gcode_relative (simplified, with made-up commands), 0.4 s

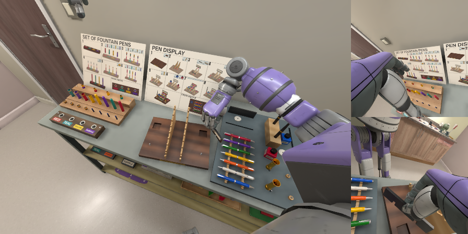R 358 -288 137, -12 0 -99, -29 96 3, 0, tips 18 40 123, 21 56 126, 7 53 124, -13 48 121. L 574 31 504, 0 0 -100, -100 0 0, 96, tips 15 12 123, 21 -106 124, 4 -106 125, -13 -107 122. Base. Head -21 50. Camera 100 -28 590, 60 -23 -77, -36 -93 0

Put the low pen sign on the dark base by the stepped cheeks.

T1 G91 G1 X-12.9 Y105.8 Z-12.9 A0.4 B0.0 C34.5 S0.4
T1 M100 (thumb) -1.2 0.0 0.0
